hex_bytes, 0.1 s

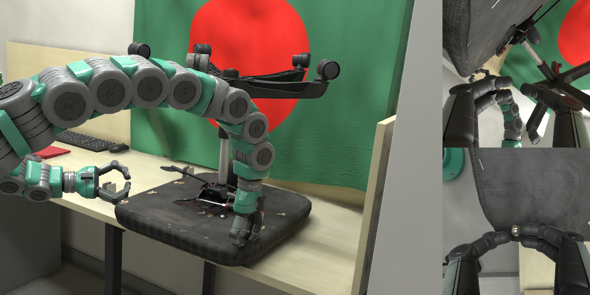R 95 526 1107, -1 100 0, 54 0 84, 13, tips 0 -16 129, 12 14 130, -12 14 131. L -222 439 1271, 98 -1 22, -16 -70 70, 11, tips 0 15 130, 12 -13 131, -12 -14 131. Camera 591, 2 25 97, 100 -7 0

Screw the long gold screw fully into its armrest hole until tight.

80580D7FB7FB80A525E68800800800800800800800800800800800800800800800E9E800800800800800800800800800
